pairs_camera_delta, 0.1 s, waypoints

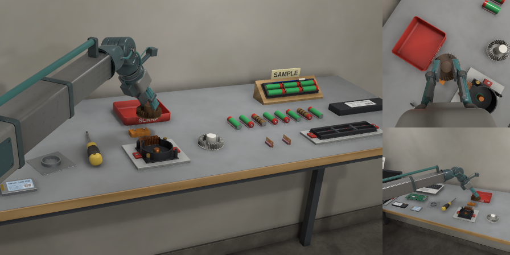R -122 -73 1579, 27 54 80, 84 27 -47, 26. Camera 1501, 7 -91 -42

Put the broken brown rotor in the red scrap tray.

position x=-20 y=-35 z=+72 rotation rx=+0.1 ry=-0.3 rz=-0.1 grip=-26
